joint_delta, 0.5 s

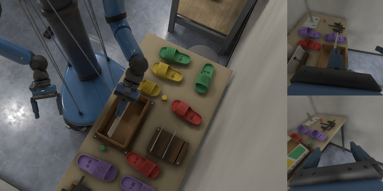R joints -43 -48 129 -63 -57 -97, 316 -224 145, 85 -22 -47, -26 -97 0, 94. L joints -3 -13 126 39 -74 135, 456 58 208, 51 -64 -58, -78 -63 0, 2. Torso joints 745. Base. Camera 779 24 1367, -29 13 -95, 41 91 0

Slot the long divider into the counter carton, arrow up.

L500495483504516485498 B500500500
